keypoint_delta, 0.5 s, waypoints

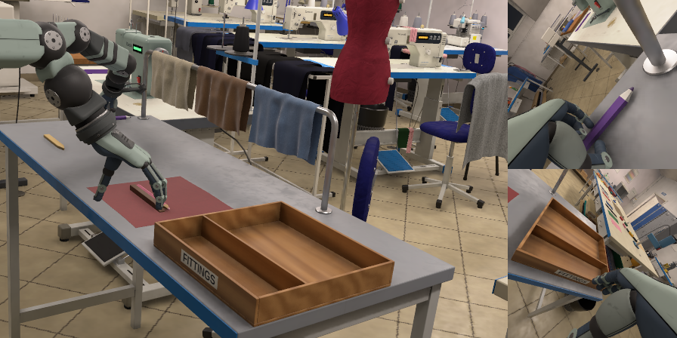R -168 380 1003, 0 100 0, 100 0 5, 81, tips 13 -10 103, 18 89 104, 3 90 105, -11 90 102. L -430 532 2097, 0 100 -1, 59 -1 -80, 13, tips 14 -22 91, 14 -57 92, 5 -37 62, -9 -34 55. Base. Camera 1354, 3 30 95, 100 -9 0

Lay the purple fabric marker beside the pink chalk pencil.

R500500499500501500500501500 L502506502503500496497500504t500499500i500500500m500500499r500500500 B500500500
